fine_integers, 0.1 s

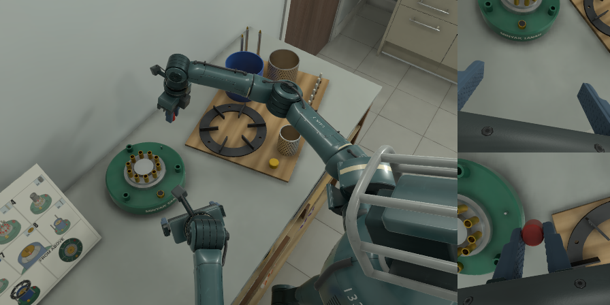R 564 -524 175, 18 -4 -98, -43 -90 -4, 23. L 462 -142 260, 27 -59 -76, -91 -42 0, 110. Base. Camera 358 297 1127, 2 -59 -81, -100 -6 2
56379,-52429,17479,30475,-6937,2847,2266,46194,-14237,26013,22254,-14135,8225,11000,0,0,0

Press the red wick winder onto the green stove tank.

58972,-49086,14078,30331,-6737,2816,43,46192,-14233,26016,22249,-14133,8224,11000,0,0,0
